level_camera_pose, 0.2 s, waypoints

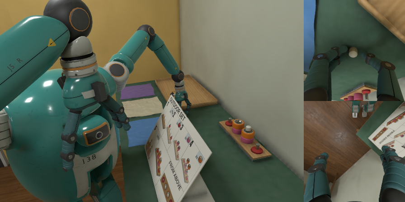R -132 255 362, 1 100 0, 57 -1 82, 126, tips 0 -75 146, 12 74 147, -12 74 147. L 140 644 1127, 12 98 -15, 77 0 64, 32, tips 0 25 145, 12 -25 146, -12 -24 146. Base. Camera 667, -4 43 90, 100 9 0
R467564340501600500557499582126t500500500i500500500m500500500 L535661532512598485577500564032t500500500i500500500m500500500 B500500500

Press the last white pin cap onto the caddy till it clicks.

L535662532512598485577500564030t500499500i500501500m500501500
